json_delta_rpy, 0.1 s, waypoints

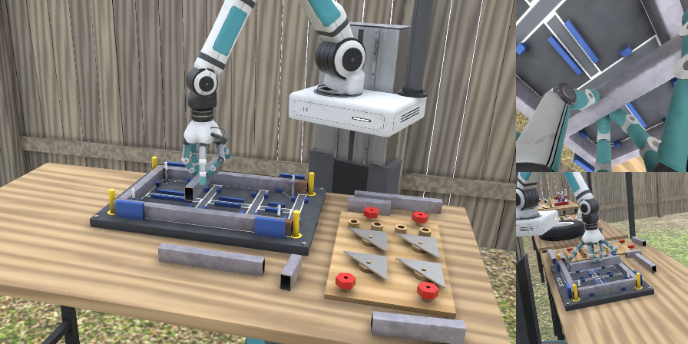R 440 -204 93, 0 0 -100, 39 -92 0, 21, tips 0 -19 146, 112 -37 129, 8 16 145, -8 16 145, -112 -36 129. Base. Camera 1430 698 597, -76 -55 -35, -59 81 2

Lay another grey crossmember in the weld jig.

{"arm": {"position": {"x": -3.2, "y": -2.4, "z": -6.0}, "rotation": {"roll": -0.2, "pitch": 0.4, "yaw": -0.6}, "grip": 0.04, "thumb": {"thumb_x": 0.0, "thumb_y": 31.2, "thumb_z": -23.0}, "index": {"index_x": 0.0, "index_y": -0.1, "index_z": -0.1}, "middle": {"middle_x": -9.1, "middle_y": -22.9, "middle_z": -15.0}, "ring": {"ring_x": 10.2, "ring_y": -23.9, "ring_z": -16.0}, "little": {"little_x": -0.1, "little_y": 0.0, "little_z": -0.1}}, "base": {"forward": -0.2, "left": -0.4, "turn_left": 0.0}}
